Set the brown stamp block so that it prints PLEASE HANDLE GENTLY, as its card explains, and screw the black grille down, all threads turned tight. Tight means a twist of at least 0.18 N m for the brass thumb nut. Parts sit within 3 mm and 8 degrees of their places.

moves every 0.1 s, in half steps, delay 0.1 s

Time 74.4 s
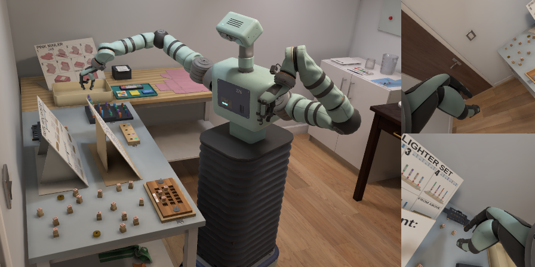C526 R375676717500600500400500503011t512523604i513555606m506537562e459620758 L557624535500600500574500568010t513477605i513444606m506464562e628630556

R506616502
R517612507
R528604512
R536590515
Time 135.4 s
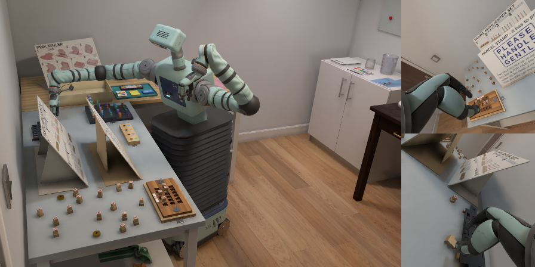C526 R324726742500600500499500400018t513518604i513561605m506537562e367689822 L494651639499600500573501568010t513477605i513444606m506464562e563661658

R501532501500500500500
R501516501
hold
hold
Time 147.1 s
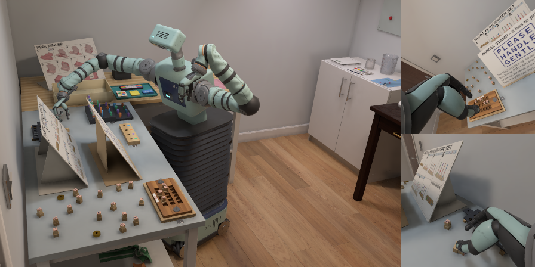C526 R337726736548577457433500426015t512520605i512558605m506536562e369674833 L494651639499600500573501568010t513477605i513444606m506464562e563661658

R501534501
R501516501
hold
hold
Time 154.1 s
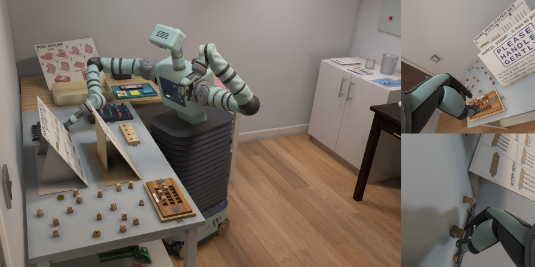C526 R340733734431566528462500408012t513522605i513557605m505536562e364672809 L495651639499600500573501568010t513477605i513444606m506464562e563661658

R500462503
R501462501
R501464501
R500470503e501480501
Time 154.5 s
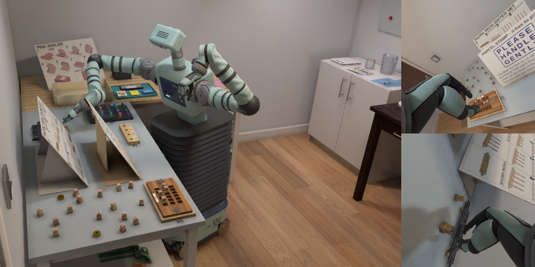C526 R340726734431566528462500408012t513522605i513557605m505536562e364669811 L495651639499600500573501568010t513477605i513444606m506464562e563661658

R500478503
R501488501
hold
hold
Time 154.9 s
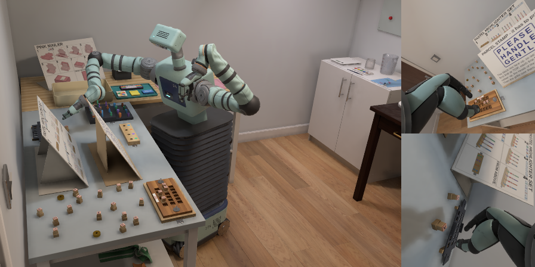C526 R340721734431566528462500408012t513522605i513557605m505536562e365666812 L495651639499600500573501568010t513477605i513444606m506464562e563661658

hold
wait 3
R499496501484512496500
R497496503469526493500
R497494503457540488500
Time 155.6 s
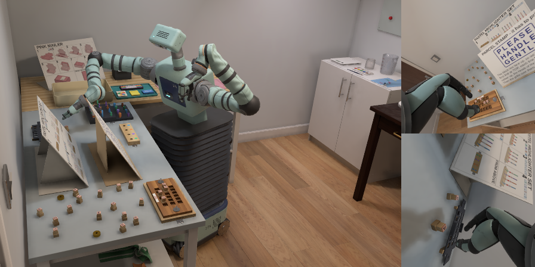C526 R340721734433569528458496409012t513522605i513557605m505536562e365666812 L495651639499600500573501568010t513477605i513444606m506464562e563661658

R496496504448550482500
R496496504444560481500
R494496503447568478500e498510479
R494496503452572475500
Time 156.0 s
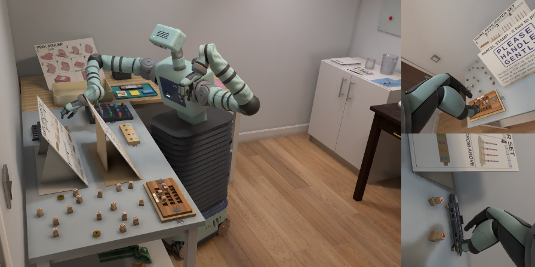C526 R340721734451585521427474437012t513522605i513557605m505536562e364670811 L495651639499600500573501568010t513477605i513444606m506464562e563661658

R494494503457574473500
R496496504462574470500
R494498503468574470500
R494504503476568473500
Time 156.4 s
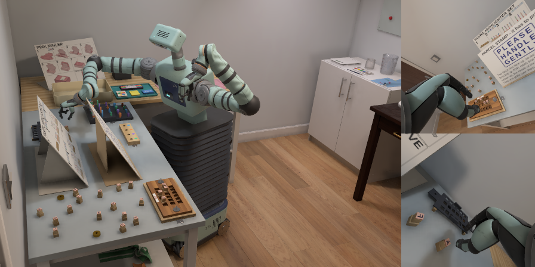C526 R339722734480598509402480495012t513522605i513557605m505536562e364670805 L495651639499600500573501568010t513477605i513444606m506464562e563661658

R496516504485556475500
R500534503492534485500
R500548503497512494500
R500544503499502499500
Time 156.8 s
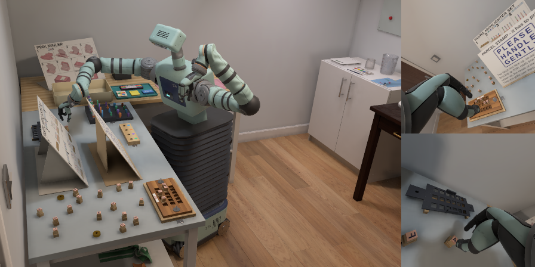C526 R339726734499600501407499537012t513522605i513557605m505536562e364671799 L495651639499600500573501568010t513477605i513444606m506464562e563661658

R500532503
R501516501
hold
hold
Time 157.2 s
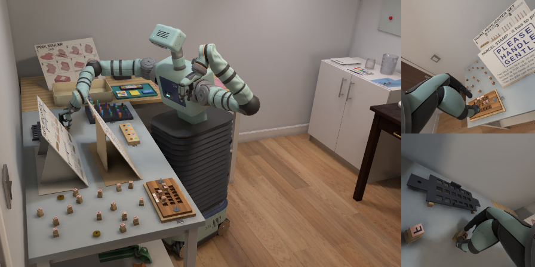C526 R339734734500600500407500538012t513522605i513557605m505536562e364675799 L495651639499600500573501568010t513477605i513444606m506464562e563661658

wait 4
Rt500506500i500495500
hold
Rt500506500i500494500
Rt500506500i501494500
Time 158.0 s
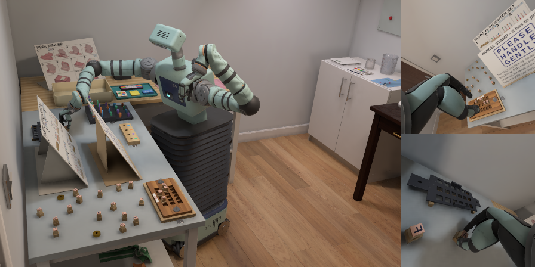C526 R339734734500600500407500538007t513526605i513553606m505536562e364675799 L495651639499600500573501568010t513477605i513444606m506464562e563661658

Rt500502500
Rt500504498i500495498
Rt500506497i500494497m500500497
Rt501509498i501494498
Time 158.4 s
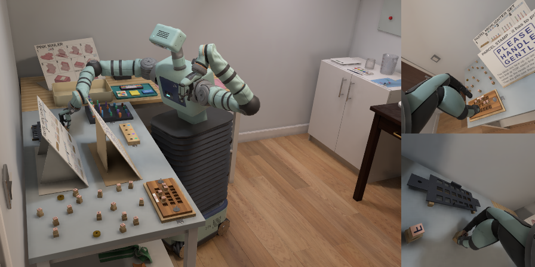C526 R339734734500600500407500538004t513527605i513550606m505537562e364675799 L495651639499600500573501568010t513477605i513444606m506464562e563661658

R500482503
R500456503m500500497
R501426501
R501398501i501492498m500500497
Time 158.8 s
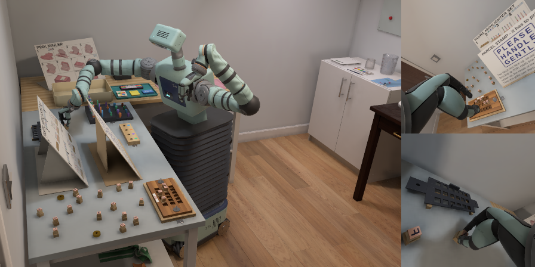C526 R339730734500600500407500537003t513529605i513551606m505537559e364672799 L494651639499600500573501568010t513477605i513444606m506464562e563661658

R504382501
R507374498500498500500
R517374491500492500500
R532378480501486499500
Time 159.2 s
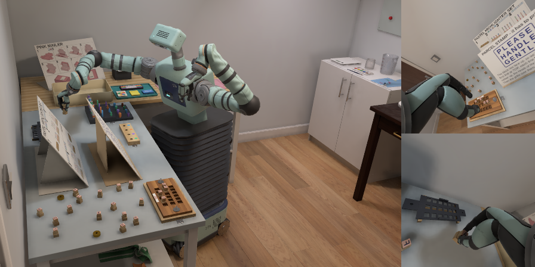C526 R340706733500600500407500537003t513529605i513551606m505537556e365659800 L495651639499600500573501568010t513477605i513444606m506464562e563661658

R554392465501478499500e519434474
R573408453500468500500e523440467
R587426444500462500500
R595446438500458500500
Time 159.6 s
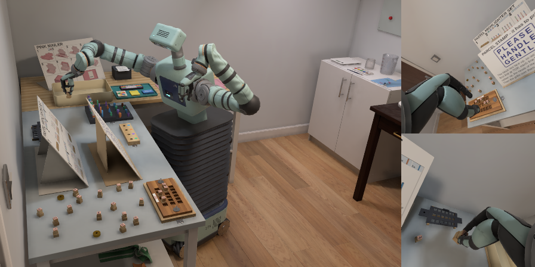C526 R351682726500600500402500520003t513529605i513551606m505537556e370645796 L495651639499600500573501568010t513477605i513444606m506464562e563661658

R596454434500456500500
R597462437499456499500e516492447
R588466443499460499500e516498447
R579470450499466499500e516500450
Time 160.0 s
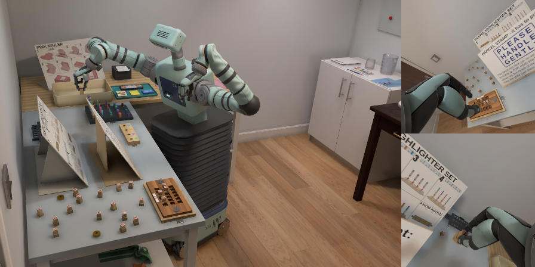C526 R372672711499600500401499487003t513528605i513551606m505537556e374639786 L495651639499600500573501568010t513477605i513444606m506464562e563661658

R566472458499470499500e518498454
R555476467499476499500e514504461
R536484479499484499500e509506473
R515492492
